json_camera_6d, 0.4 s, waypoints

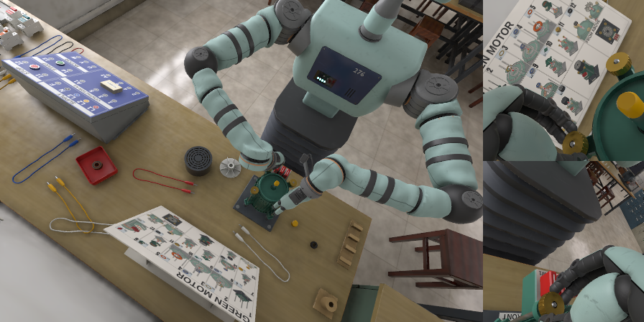R 93 21 776, -15 43 89, 91 -28 29, 20, tips 13 22 105, 20 56 106, 5 55 105. L 125 141 723, -14 43 89, 78 -50 37, 20, tips 13 -23 104, 20 -55 105, 5 -55 105. Base. Camera 1659, 15 -43 -89
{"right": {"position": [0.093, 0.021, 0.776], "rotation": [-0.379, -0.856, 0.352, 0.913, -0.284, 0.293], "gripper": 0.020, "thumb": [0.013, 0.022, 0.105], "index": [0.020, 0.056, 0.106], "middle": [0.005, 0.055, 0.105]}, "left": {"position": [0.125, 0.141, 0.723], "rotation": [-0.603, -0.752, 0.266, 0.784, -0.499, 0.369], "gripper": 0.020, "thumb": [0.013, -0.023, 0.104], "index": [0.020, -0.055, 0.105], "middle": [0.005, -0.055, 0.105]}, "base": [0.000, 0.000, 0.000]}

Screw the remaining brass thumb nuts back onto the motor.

{"right": {"position": [0.092, 0.020, 0.776], "rotation": [0.169, -0.874, 0.457, 0.974, 0.220, 0.062], "gripper": 0.002, "thumb": [0.015, 0.042, 0.098], "index": [0.019, 0.046, 0.103], "middle": [0.005, 0.048, 0.102]}, "left": {"position": [0.125, 0.141, 0.725], "rotation": [-0.083, -0.902, 0.424, 0.987, -0.016, 0.158], "gripper": 0.003, "thumb": [0.014, -0.041, 0.098], "index": [0.019, -0.046, 0.102], "middle": [0.005, -0.047, 0.102]}, "base": [0.000, 0.000, 0.000]}
